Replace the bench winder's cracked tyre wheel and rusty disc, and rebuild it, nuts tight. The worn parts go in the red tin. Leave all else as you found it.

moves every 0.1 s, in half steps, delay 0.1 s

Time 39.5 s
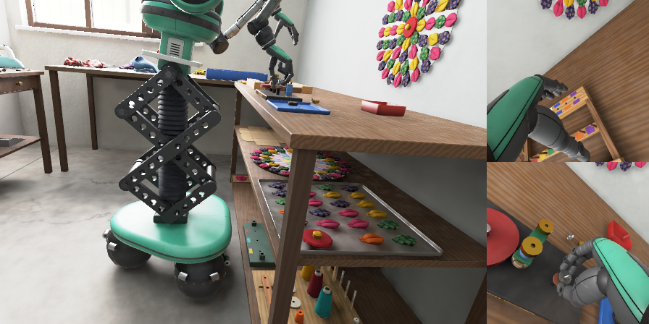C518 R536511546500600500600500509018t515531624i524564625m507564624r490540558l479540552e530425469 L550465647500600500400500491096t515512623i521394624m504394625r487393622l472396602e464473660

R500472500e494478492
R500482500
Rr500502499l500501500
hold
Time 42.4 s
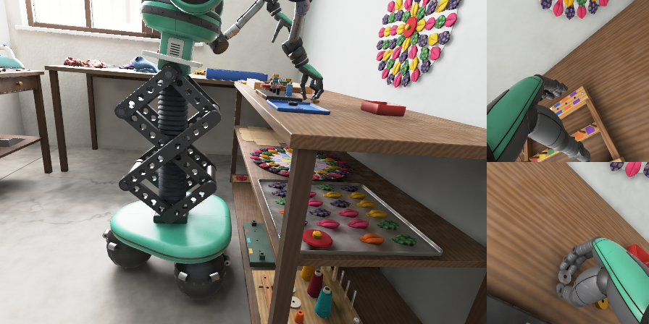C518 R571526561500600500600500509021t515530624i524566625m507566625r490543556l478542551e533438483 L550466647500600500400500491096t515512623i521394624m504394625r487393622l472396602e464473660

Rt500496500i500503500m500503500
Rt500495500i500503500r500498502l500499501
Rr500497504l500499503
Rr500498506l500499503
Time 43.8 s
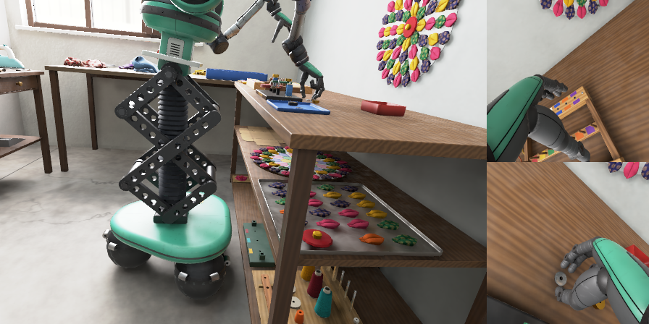C518 R571523561500600500600500509031t515524624i524569625m507570626r490540565l478539559e533437482 L550466647500600500400500491096t515512623i521394624m504394625r487393622l472396602e464473660

R486442493
R468422486
R437422475e488450462
R411436465e485452454
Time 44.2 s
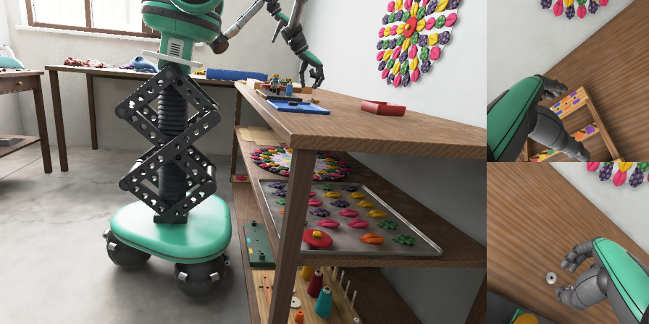C518 R568511559500600500600500509031t515524624i524569625m507570626r490540566l478539559e532431477 L550466647500600500400500491096t515512623i521394624m504394625r487393622l472396602e464473660

R396456456e483460455
R391476455
R402502460
R420524467
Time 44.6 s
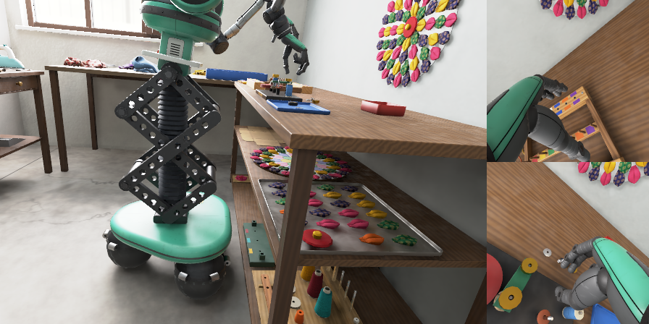C518 R547501551501600500600499509031t515524624i524569625m507570626r490540566l478539559e528422468 L550465647500600500400500491096t515512623i521394624m504394625r487393622l472396602e464473660

R455524482
R485516496
hold
hold
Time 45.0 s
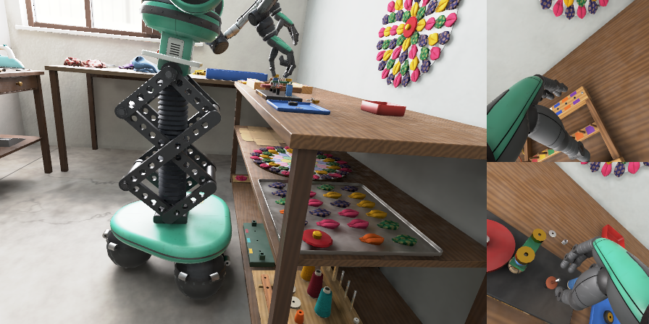C518 R536505546500600500600500509031t515524624i524569625m507570626r490540566l478539559e529424466 L550466647500600500400500491096t515512623i521394624m504394625r487393622l472396602e464473660

hold
R500506500e501496502
R500512500
R500520500
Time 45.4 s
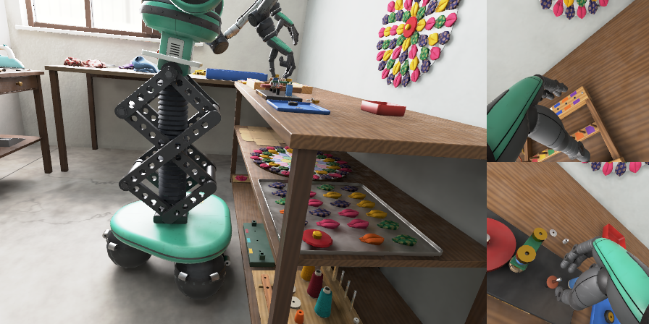C518 R536506546500600500600500509031t515524624i524569625m507570626r490540566l478539559e529424467 L550465647500600500400500491096t515512623i521394624m504394625r487393622l472396602e464473660

R500528500
R500534500
R500534500
R499530498
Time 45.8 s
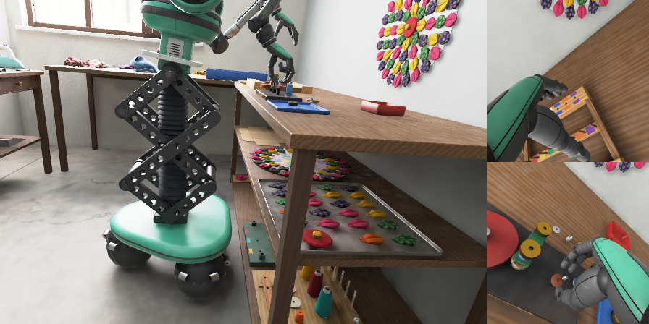C518 R536511546500600500600500509031t515524624i524569625m507570626r490540566l478539559e530427468 L550466647500600500400500491096t515512623i521394624m504394625r487393622l472396602e464473660

R499526498e503510512
R500514500
R500504500
hold
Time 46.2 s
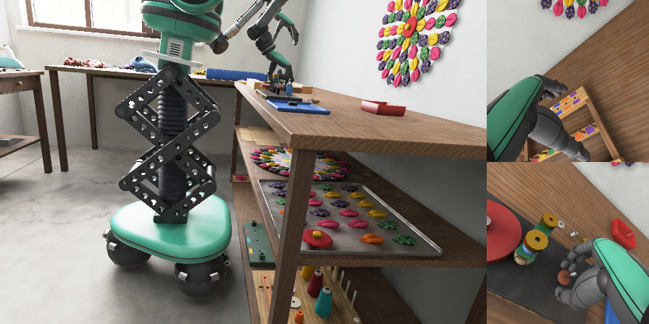C518 R536517546500600500600500509031t515524624i524569625m507570626r490540566l478539559e531430470 L550466647500600500400500491096t515512623i521394624m504394625r487393622l472396602e464473660

Rt500505500i500495500m500494500
hold
Rt500505500i499495500m500494500
Rt500501500i499499500m500499500
Rt500505499i499497500m499497499r500500499
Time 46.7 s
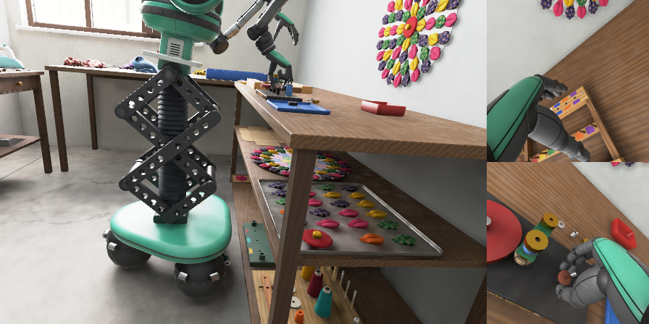C518 R536517546500600500600500509021t515529624i524565625m507565626r490540566l478539559e531430470 L550466647500600500400500491096t515512623i521394624m504394625r487393622l472396602e464473660

Rt501509498i500495499m499495498r500500497l501500498
Rt501511497i500494498m500494498
Rm500495498r500500497l501501497
Rt500511497i499494498m500494498r500500497
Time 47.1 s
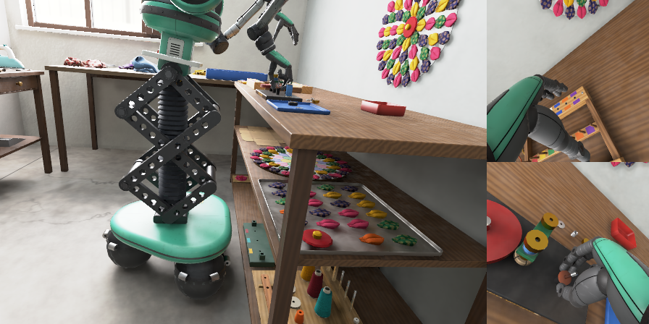C518 R536517546500600500600500509018t515530624i524563625m506563625r490540563l479539558e531430470 L550466647500600500400500491096t515512623i521394624m504394625r487393622l472396602e464473660

Rl500500498
Ri499495499r500500497l500500498
hold
Rt501511497r500501497l500501498
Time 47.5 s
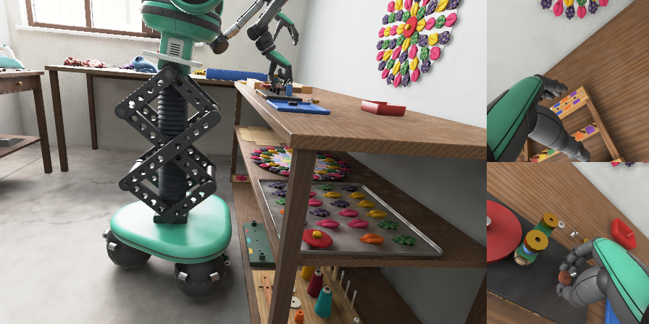C518 R536517546500600500600500509017t515530624i524562625m506563625r490540560l479540555e531430470 L550466647500600500400500491096t515512623i521394624m504394625r487393622l472396602e464473660

R500492500
R500480500l500501498
R500468500r499501498l500501498
R499464498
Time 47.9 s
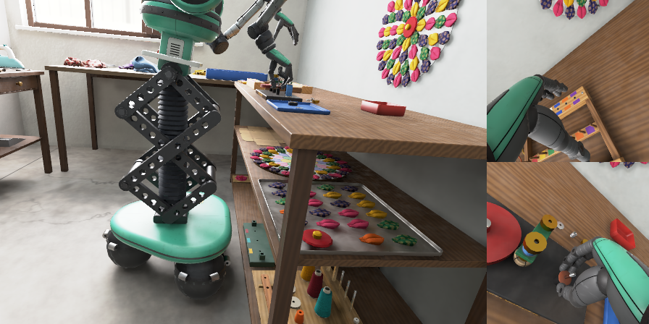C518 R536515546500600500600500509017t515530624i524563625m506563625r491541558l479541553e530429469 L550466647500600500400500491096t515512623i521394624m504394625r487393622l472396602e464473660

R499464498
R500464500r500502499
R500472500
hold
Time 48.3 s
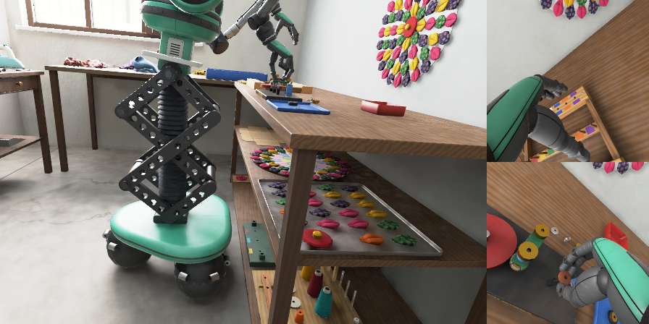C518 R536507546500600500600500509017t515530624i524563625m506563625r490542556l478542551e529425467 L550466647500600500400500491096t515512623i521394624m504394625r487393622l472396602e464473660

hold
hold
R500492500
R506486498e495486498
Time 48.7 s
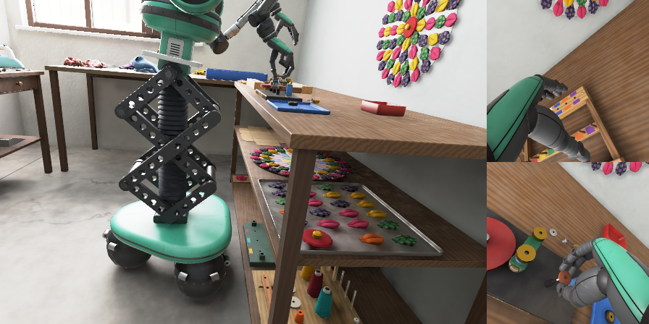C518 R536506546500600500600500509017t515530624i524563625m506563625r490543556l478542551e529425467 L550466647500600500400500491096t515512623i521394624m504394625r487393622l472396602e464473660

R534478483
R567476464
R592482451
R606490443e474504439
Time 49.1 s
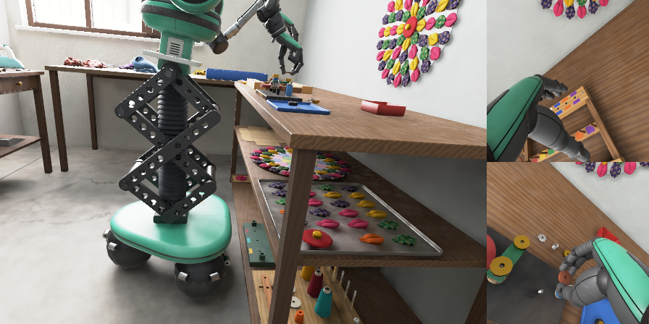C518 R546501541500600500600500509017t515530624i524563625m506563625r490543556l478542551e526422460 L550466647500600500400500491096t515512623i521394624m504394625r487393622l472396602e464473660

R610496442e477504451
R611500443e482506464
R611502443e490510476
R610504442e493512483
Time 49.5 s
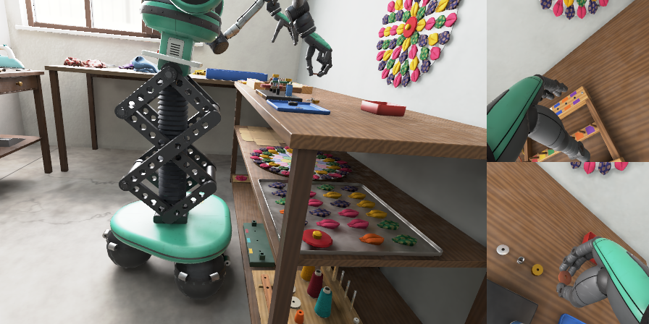C518 R570501529499600500600501509017t515530624i524563625m506563625r490543556l478542551e521423449 L550466647500600500400500491096t515512623i521394624m504394625r487393622l472396602e464473660

R610508442
R608512442
R609514444
R610518446e515520520
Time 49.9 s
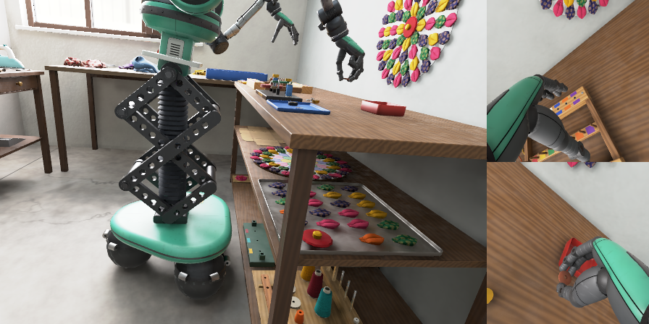C518 R594503516499600500600501509017t515530624i524563625m506563625r490543556l478542551e521427447 L550465647500600500400500491096t515512623i521394624m504394625r487393622l472396602e464473660

R607524445e522526530
R601528447e524534535
R578534460e524540535
R554536474e518534531
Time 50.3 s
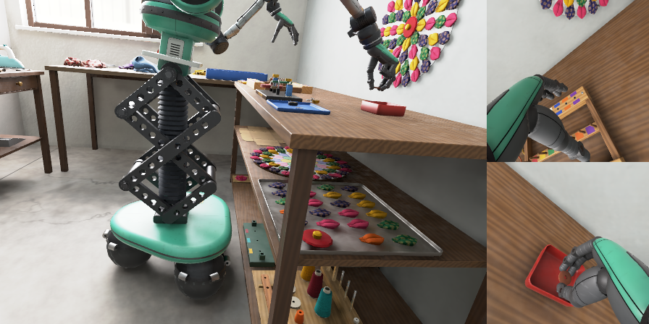C518 R616508504499600500600501509017t515530624i524563625m506563625r490543556l478542551e525433453 L550466647500600500400500491096t515512623i521394624m504394625r487393622l472396602e464473660

R526524489
R506508499
R499500503
hold
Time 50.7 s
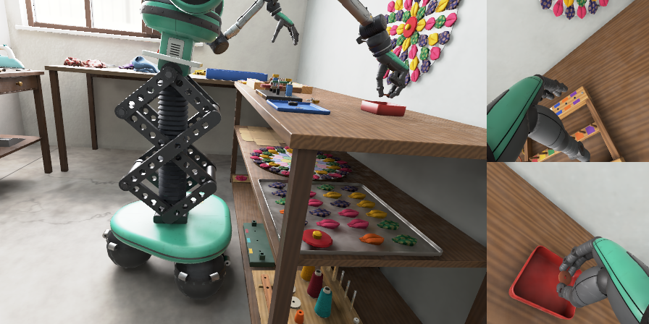C518 R622512501500600500600500509017t515530624i524563625m506563625r490543556l478542551e527438457 L550465647500600500400500491096t515512623i521394624m504394625r487393622l472396602e464473660

Rt502511497i499494498
hold
hold
R499498503t501508498i499496499m500496498
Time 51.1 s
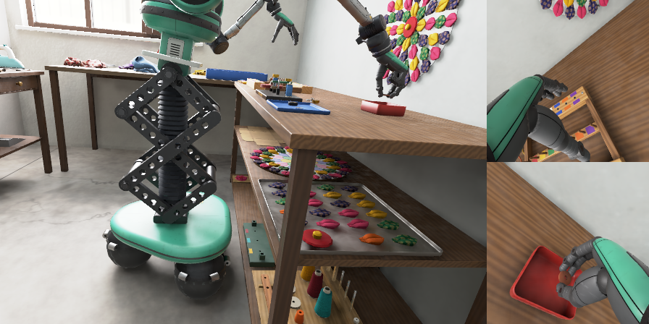C518 R622513501500600500600500509017t516530624i524562625m506563625r490543556l478542551e528438457 L550466647500600500400500491096t515512623i521394624m504394625r487393622l472396602e464473660

hold
Rm500496499
R500500500i499496499
hold
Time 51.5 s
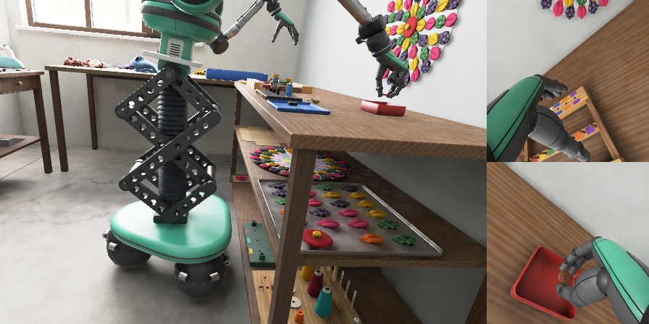C518 R622512502500600500600500509018t516530624i524562625m506563625r490543556l478542551e528438457 L550466647500600500400500491096t515512623i521394624m504394625r487393622l472396602e464473660

R499502492
R499508478
R500516476
R501524487
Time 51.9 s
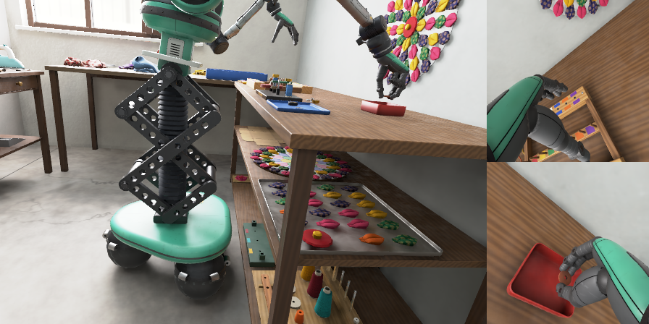C518 R622514499500600500600500509018t516530624i523563625m506563626r490543556l478542551e527438456 L550466647500600500400500491096t515512623i521394624m504394625r487393622l472396602e464473660

R501530497
R500534500
R500532500
R500528500
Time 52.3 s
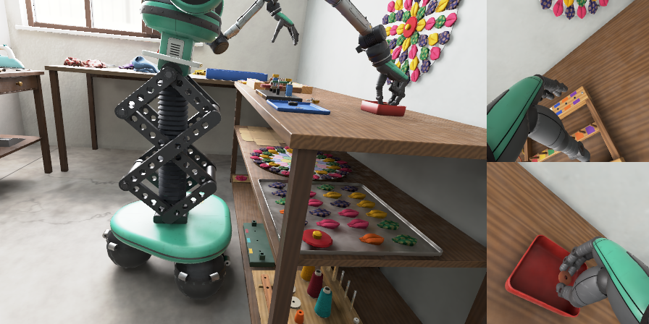C518 R622521498500600500600500509018t516530624i523563625m506563626r490543556l478542551e527442457 L550466647500600500400500491096t515512623i521394624m504394625r487393622l472396602e464473660

R498520501t500507498r500500501
hold
R500502500
hold
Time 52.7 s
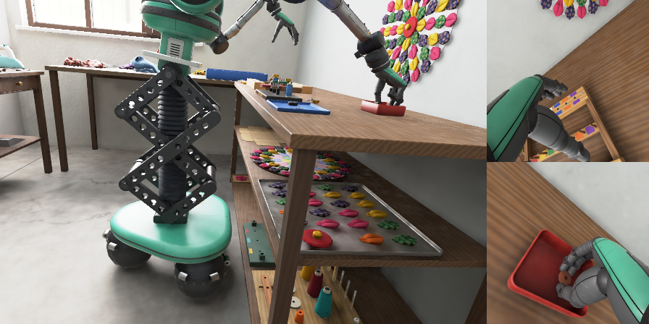C518 R622524498500600500600500509018t515530624i523562625m506563626r490543556l478542551e528444458 L550466647500600500400500491096t515512623i521394624m504394625r487393622l472396602e464473660

hold
hold
hold
R499498498
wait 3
R500498500
R500496500t500506499i500497500m500497499
Rt500502500i500499500m500499500
